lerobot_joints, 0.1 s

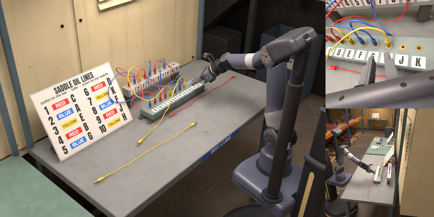R joints 8 22 91 53 40 -76, 601 40 967, 62 43 -66, 57 -82 -1, 19. Torso joints 368. Base. Camera -729 1206 1937, 68 -49 -54, -59 -81 0
{"j1.pos": 8.1, "j2.pos": 22.1, "j3.pos": 90.7, "j4.pos": 52.7, "j5.pos": 40.4, "j6.pos": -76.0, "grip.pos": 18, "t1.pos": 368.3, "forward.pos": 0.0, "left.pos": 0.0, "turn_left.pos": 0.0}

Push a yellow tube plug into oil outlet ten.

{"j1.pos": 1.4, "j2.pos": 16.1, "j3.pos": 90.0, "j4.pos": 26.0, "j5.pos": 46.8, "j6.pos": -45.7, "grip.pos": 22, "t1.pos": 368.2, "forward.pos": -0.1, "left.pos": -0.1, "turn_left.pos": 0.0}
